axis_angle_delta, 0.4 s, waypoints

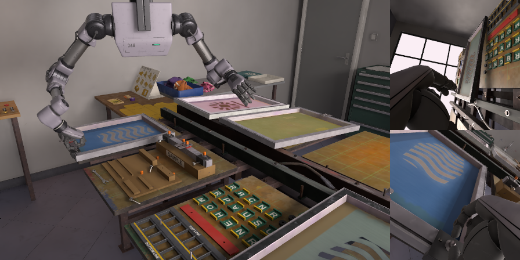R 211 -373 40, -4 -5 -100, -31 95 -3, 4, tips 16 33 109, 22 60 109, 5 44 74, -11 40 66, -27 38 59. L 427 413 282, 42 53 -74, -90 36 -26, 96, tips 15 12 123, 26 -105 124, 5 -106 125, -16 -106 122, -40 -102 103. Base. Camera 1662 -145 668, -90 23 -36, 25 97 0

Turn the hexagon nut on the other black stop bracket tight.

right position: 0.0 0.0 -0.1; rotation: 0.24 -0.20 0.95 11.3; gripper: 0.4; thumb: 0.0 0.0 0.0; index: 0.0 0.0 0.0; middle: 0.0 0.0 0.0; ring: 0.0 0.0 0.0; little: 0.0 0.0 0.0
left position: 0.0 0.0 0.0; rotation: 0.92 -0.21 0.34 0.1
base: 0.0 0.0 0.0
